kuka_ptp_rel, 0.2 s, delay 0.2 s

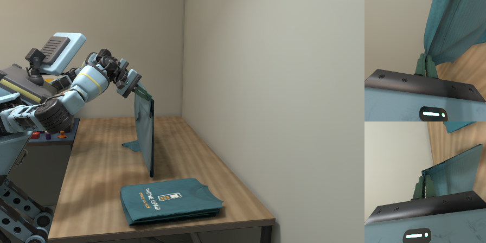R joints 136 57 -71 105 67 -81 -44, 620 -314 1171, 81 1 -59, -59 0 -81, 4. L joints 138 57 -73 106 66 -81 -43, 618 314 1172, 81 1 -58, -58 0 -81, 5. Torso joints 349. Base. Camera 435 -1766 1425, 22 95 -24, 98 -22 3

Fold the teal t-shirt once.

R: PTP_REL {A1 -0.77, A2 -0.93, A3 -1.43, A4 -2.45, A5 -0.38, A6 2.32, A7 -0.71}
R: GRIP(2.4)
L: PTP_REL {A1 0.02, A2 -1.13, A3 -2.42, A4 -2.62, A5 -0.31, A6 2.38, A7 -0.72}
L: GRIP(0.0)
SET_torso({t1 -0.8})
